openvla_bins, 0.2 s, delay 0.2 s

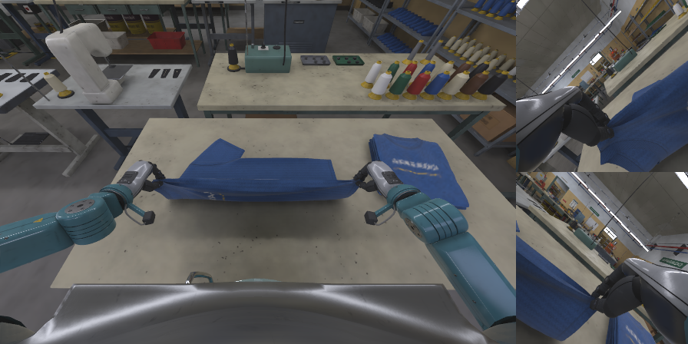R 316 21 537, 0 16 99, 1 -99 16, 0, tips 16 34 125, 22 49 125, 2 46 124. L -307 21 538, 0 16 99, -1 99 -16, 1, tips 15 -33 125, 22 -48 125, 5 -50 125. Base. Head 0 54. Camera 613, 0 -58 -81

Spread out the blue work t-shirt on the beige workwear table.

128 146 131 128 128 128 0 128 128 128 128 128 128 128 128 128 128 147 131 125 128 128 0 128 128 128 128 128 128 128 128 128 128 128 128 128 128
